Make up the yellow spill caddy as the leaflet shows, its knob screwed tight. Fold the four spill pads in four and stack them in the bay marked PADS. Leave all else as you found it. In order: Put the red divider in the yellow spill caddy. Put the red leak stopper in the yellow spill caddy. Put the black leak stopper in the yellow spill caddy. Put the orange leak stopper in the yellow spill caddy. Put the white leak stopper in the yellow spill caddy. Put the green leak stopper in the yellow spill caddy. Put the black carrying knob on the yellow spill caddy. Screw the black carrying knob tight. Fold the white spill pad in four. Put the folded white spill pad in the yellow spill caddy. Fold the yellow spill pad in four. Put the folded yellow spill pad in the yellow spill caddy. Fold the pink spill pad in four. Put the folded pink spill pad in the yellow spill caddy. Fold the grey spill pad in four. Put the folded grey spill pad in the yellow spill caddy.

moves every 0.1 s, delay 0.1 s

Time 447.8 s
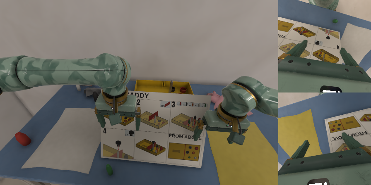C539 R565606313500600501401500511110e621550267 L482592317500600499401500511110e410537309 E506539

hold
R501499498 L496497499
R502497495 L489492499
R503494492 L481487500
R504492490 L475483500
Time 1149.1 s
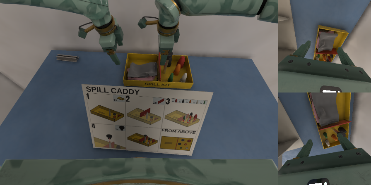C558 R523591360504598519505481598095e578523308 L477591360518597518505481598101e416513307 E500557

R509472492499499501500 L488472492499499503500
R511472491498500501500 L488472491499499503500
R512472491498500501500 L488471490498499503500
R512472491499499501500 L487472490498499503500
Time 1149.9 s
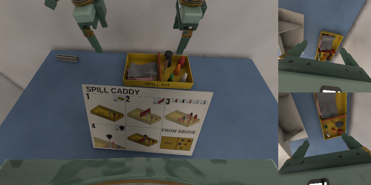C558 R533567352501599516504484599110e590510300 L465567352510598516504484599110e406500298 E500557

R513478490499500500500 L485478490498499502500
R513479490499499501500 L487479490
R512481491 L488481490
R510485493499500500500 L489485491499500501500
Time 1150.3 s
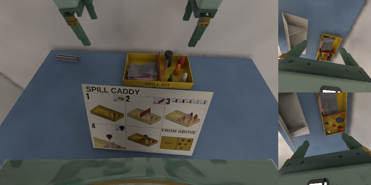C558 R539558348500599515503485599110e595505295 L459557348508599514503486599110e402496293 E500557

R505491495 L493492495
L498497499
hold
hold
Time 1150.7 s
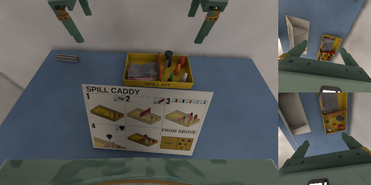C558 R541555346500599514503486599110e597503293 L457554346507599513503486599110e400494290 E500557

hold
hold
hold
hold
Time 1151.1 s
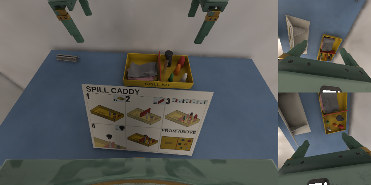C558 R541555346500599514503486599110e597503293 L457554346507599513503486599110e400494290 E500557

hold
hold
hold
hold
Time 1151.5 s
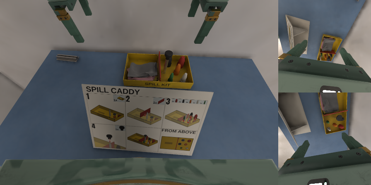C558 R541555346500599514503486599110e597503293 L457554346507599513503486599110e400494290 E500557

done
